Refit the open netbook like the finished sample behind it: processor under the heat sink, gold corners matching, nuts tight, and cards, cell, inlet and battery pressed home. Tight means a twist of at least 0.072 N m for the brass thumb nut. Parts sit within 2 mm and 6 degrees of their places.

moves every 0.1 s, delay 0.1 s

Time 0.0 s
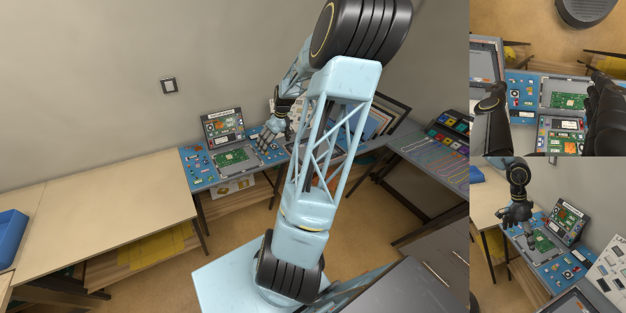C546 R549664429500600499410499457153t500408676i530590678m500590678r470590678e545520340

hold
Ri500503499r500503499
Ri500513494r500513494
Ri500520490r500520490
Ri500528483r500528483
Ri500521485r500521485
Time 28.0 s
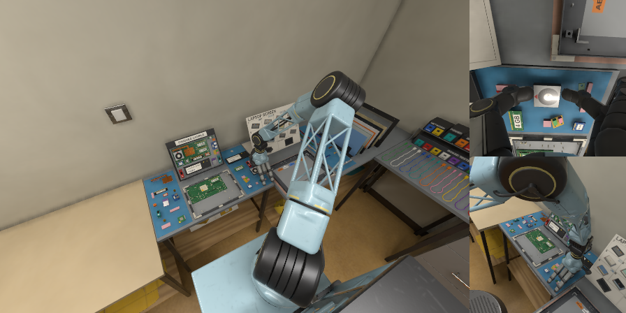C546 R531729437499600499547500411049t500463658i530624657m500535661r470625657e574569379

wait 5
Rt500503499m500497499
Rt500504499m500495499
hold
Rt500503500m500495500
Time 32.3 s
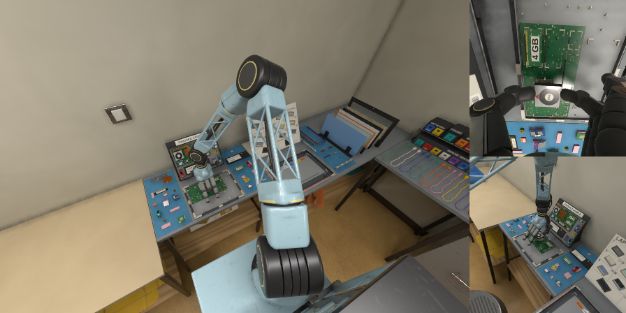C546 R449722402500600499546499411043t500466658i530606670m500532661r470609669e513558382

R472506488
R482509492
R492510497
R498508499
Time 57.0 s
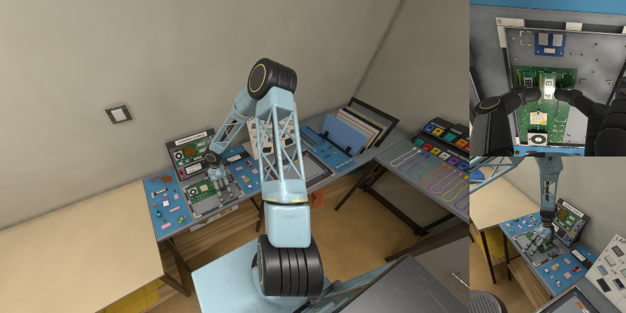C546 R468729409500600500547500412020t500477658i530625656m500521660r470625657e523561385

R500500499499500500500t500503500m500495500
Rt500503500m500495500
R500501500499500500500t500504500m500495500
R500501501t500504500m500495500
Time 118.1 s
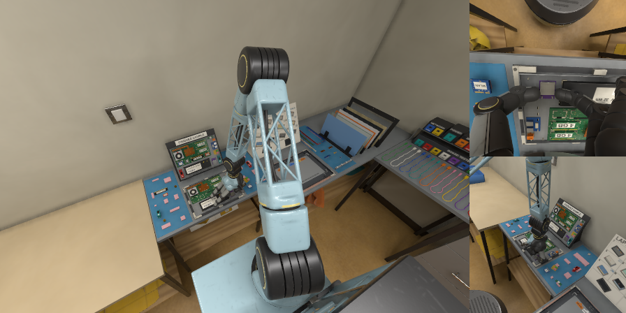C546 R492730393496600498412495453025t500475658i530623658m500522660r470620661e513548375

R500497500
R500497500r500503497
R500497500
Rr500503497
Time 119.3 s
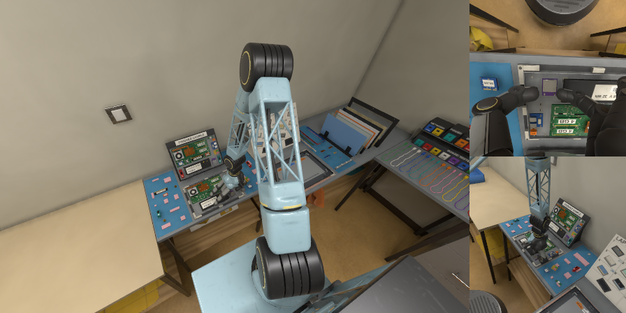C546 R494727394497600498411496454030t500473658i530624657m500526660r470625657e515546373

R527501514498501498500
R531501516498502497500
R532500516498502497500
R531499515498502497500
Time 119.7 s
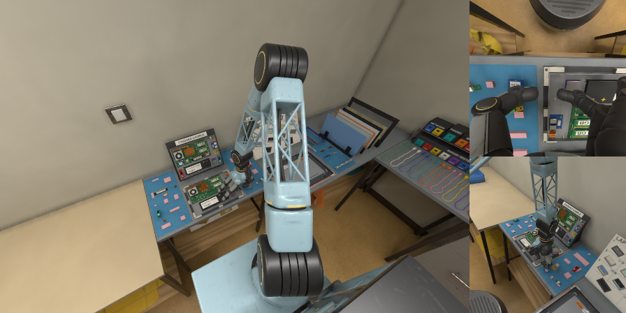C546 R506727400500600495410498456031t500472658i530624657m500526660r470625657e525547375

R527500513498502498500
R521500510498502498500
R515500507
R509500505
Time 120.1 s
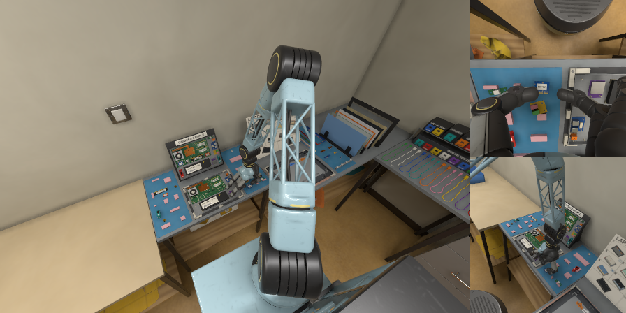C546 R516727405503600491409499459031t500472658i530624657m500526660r470625657e534549376

R504500503500500499500
hold
hold
hold
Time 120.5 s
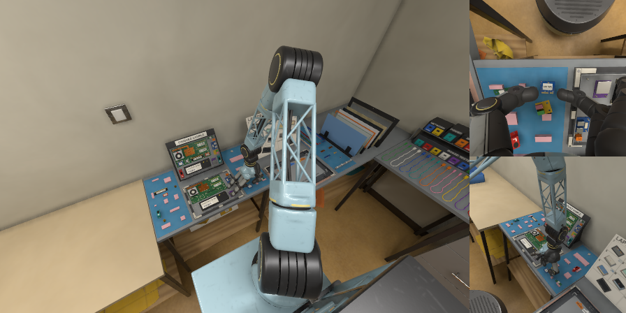C546 R518727406503600491409499459031t500472658i530624657m500526660r470625657e535549376

R500502499
R500504499
R500506499
R500506499
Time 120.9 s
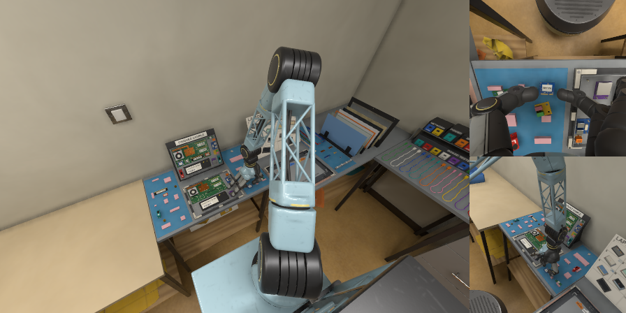C546 R518728406503600491409500459031t500472658i530624657m500526660r470625657e535550377

R500505499
R500504500
R500503500
hold
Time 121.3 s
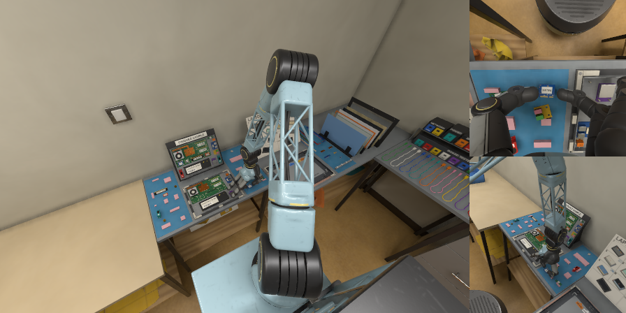C546 R518730405503600491409500459031t500472658i530624657m500526660r470625657e534551378

hold
hold
Rt500505500m500496500
Rt500507500m500494500
R500499500t500506500
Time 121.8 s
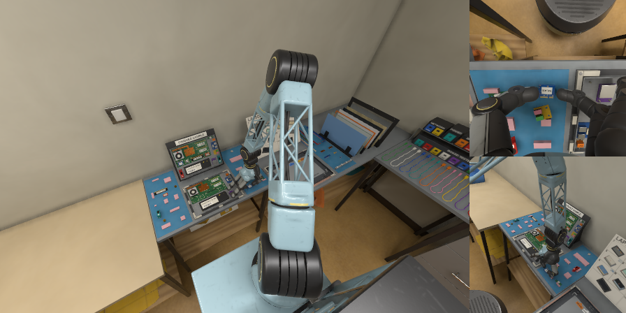C546 R518731405503600491409500459028t500474658i530624657m500525660r470625657e534552378

Rm500494500
Rt500498500m500498499
Rt500499499i500497503m500497498r500496503
Rt500501499i500496504m500496498r500494505
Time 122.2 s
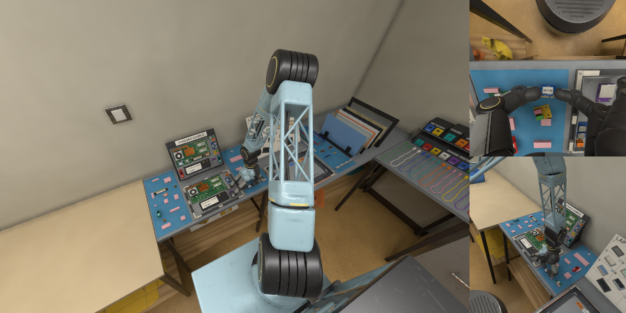C546 R518730405503600491409500459022t500476659i530624657m500521661r470625657e534552378

Rt500502499i500495505m500497499r500494505
Ri500494505r500495504
Ri500497502r500496503
Ri500499500
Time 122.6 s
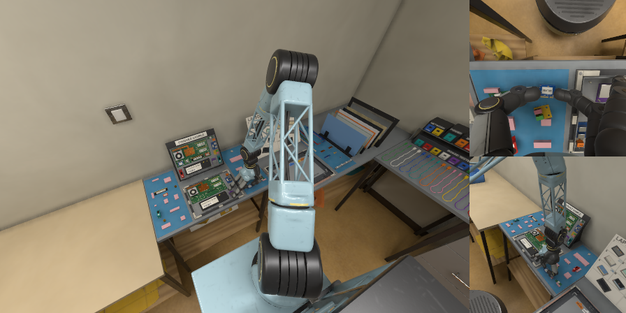C546 R518730405503600491409500459022t500475658i530618663m500521660r470618662e534552378

Ri500499501
hold
R500499500
R500498500
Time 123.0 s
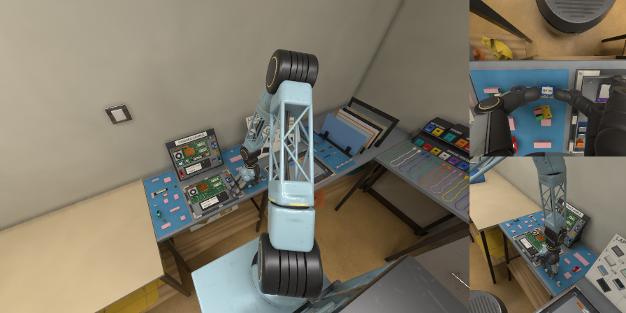C546 R518730405503600491409500459022t500475658i530617663m500521660r470616664e534552378

R500495500i500501499r500499501
R500492500
R498489499
R493486498i500499500
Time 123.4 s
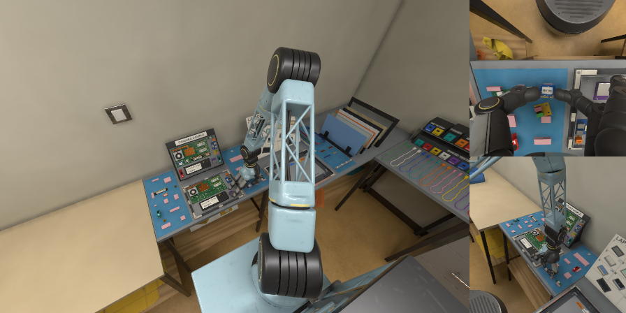C546 R518728405504600491409500459022t500475658i530617663m500521660r470615664e534550377

R482488495
R470494492i500498501m500498499
R461499490500499500500
R455500487
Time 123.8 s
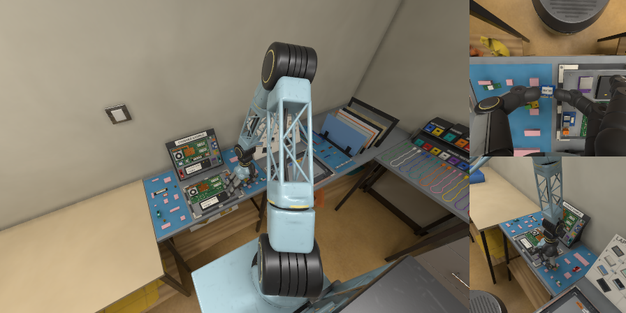C546 R508724403503600492409500459022t500475658i530616664m500521660r470615665e530546374

R451500486500499500500
R450500486500498500500
R450500486
R450500486e462501493
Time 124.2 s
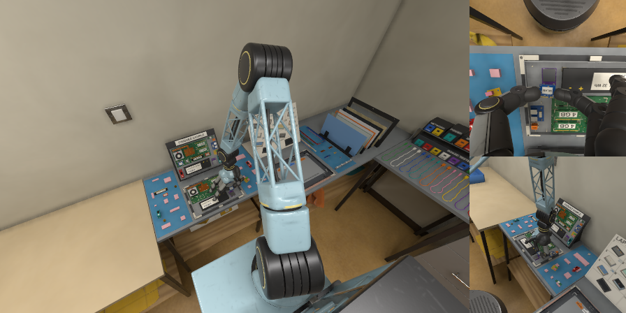C546 R487724397504600492410500456022t500476658i530616664m500521661r470615665e514546373

R450500486500499501500
R450499486500498501500
R451499486
R450500486500499500500
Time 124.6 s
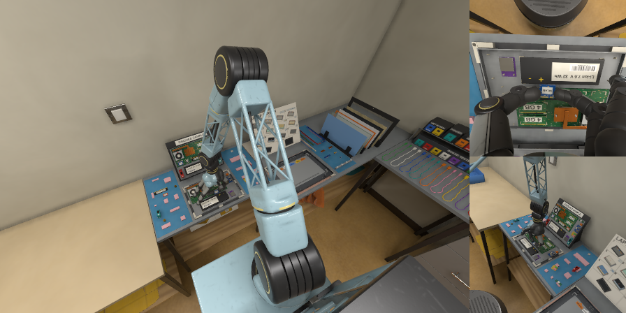C546 R465724391504600492411500455022t500476658i530616664m500521661r470615665e498547370

R452500486
R456500488500499500500
R463502489
R470506492500499501500
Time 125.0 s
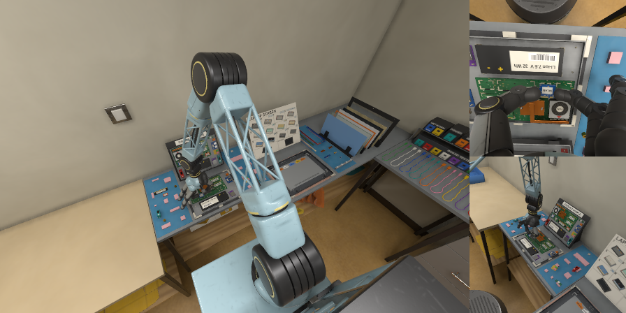C546 R445724386505600492411500454022t500476658i530616664m500521661r470615665e484549366

R480509494
R491510498
R498508499
R500504500500500500500
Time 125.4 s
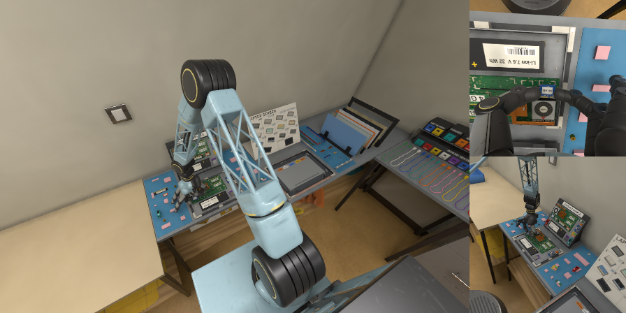C546 R438728384504600492412500453022t500476658i530616664m500521661r470615665e477553366

hold
hold
R501502501499499499500
R501504501499499498500
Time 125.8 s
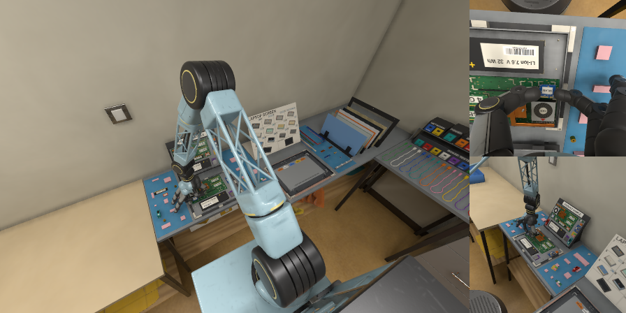C546 R438728384505600492412500453022t500476658i530616664m500521661r470615665e477553366

R500505501499499498500
R500505500
hold
R500501500
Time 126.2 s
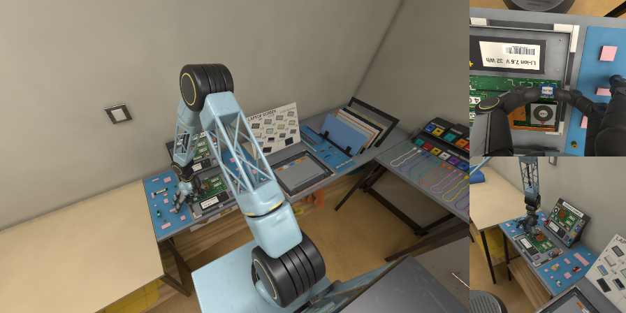C546 R438731384507599490412501452022t500476658i530616664m500521661r470616664e476556368

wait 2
Rt500501499
Rm500499500
Rt500499500m500501500
R500499500
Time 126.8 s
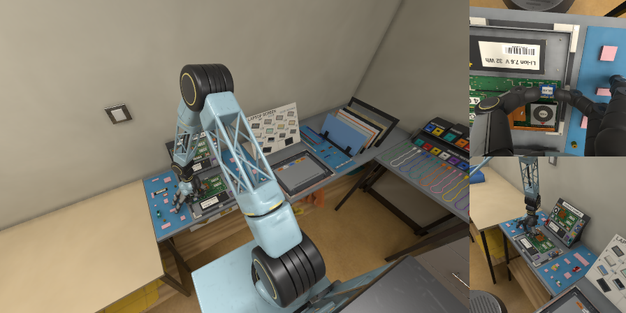C546 R438731384507599490412501452022t500476658i530616664m500521661r470616664e476556368

Rt500498500m500502500
Rt500498500m500502500
Ri500503498m500503500r500503498
hold
Ri500503498r500503498
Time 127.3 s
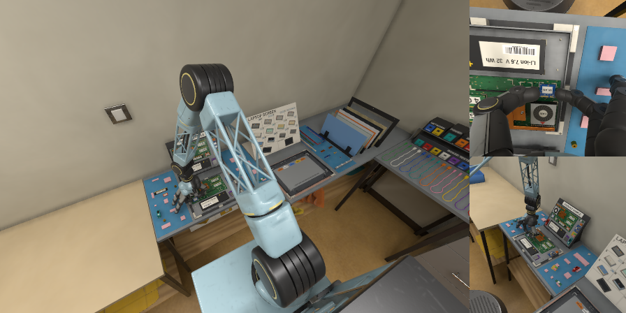C546 R438730384507599490412501452027t500474658i530617663m500524661r470617663e476556368

Ri500503497r500503497
Rr500502498
R500498500
R500497500
R501496500i500502499r500502498
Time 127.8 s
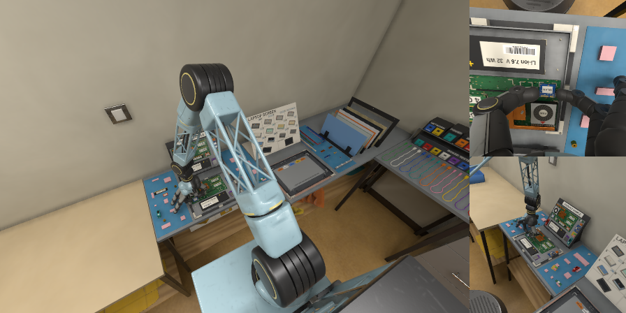C546 R438730384507599491412501452028t500473658i530620660m500525661r470620660e476555368

R501497500i500502499m500499500r500503498
Ri500503498r500503497
Rr500502498
hold
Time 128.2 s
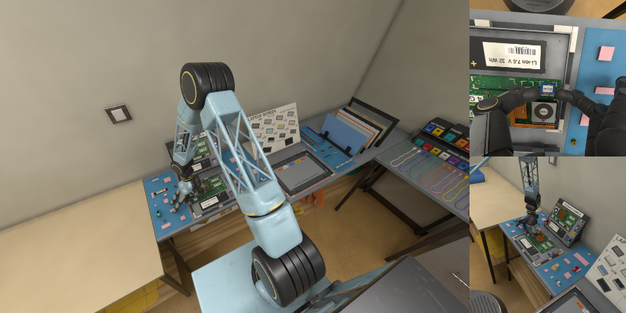C546 R438729384507599491412501452028t500473658i530624658m500524661r470623658e476555367

hold
R500500499501500501500t500504500m500496500
R499500499502500503500t500505500m500494500r500505495
R499500499503500503500
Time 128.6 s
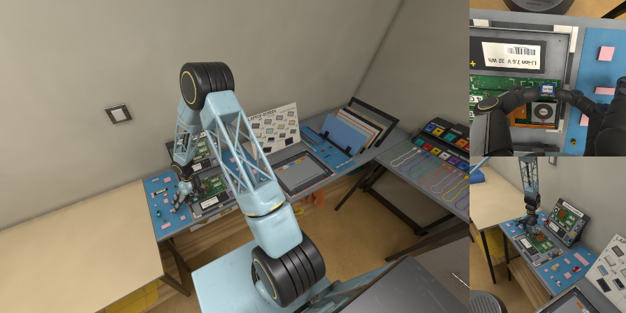C546 R438729384506599491412501452024t500475658i530624657m500522661r470619662e476554367

R500501500503500503500t500504500m500494500
R500501499502500503500t500503500m500494500
R500500500502500503500t500503500m500494500
R500500500503500503500t500504500m500494500
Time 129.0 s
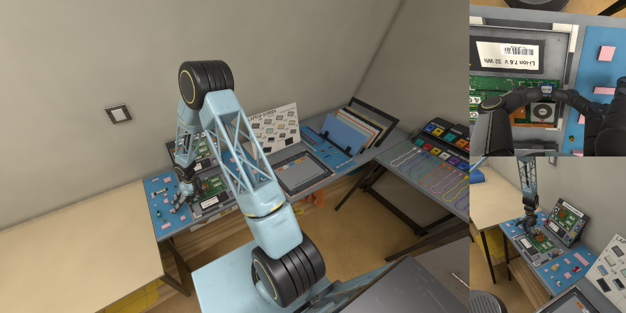C546 R438729384501600495412499452013t500479658i530624657m500515661r470619662e476553366

R500501499503500502500t500504500m500494500
R500502499t500505499m500494499
R500503500t500505499
R500505500t500505500
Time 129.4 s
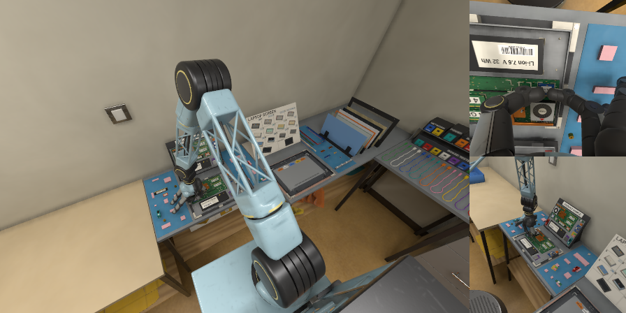C546 R438730384499600498412498452001t500483658i530624657m500508660r470619662e474552364

R500506500t500505500m500499500
R500508500
R499510500t500504500
R499510500
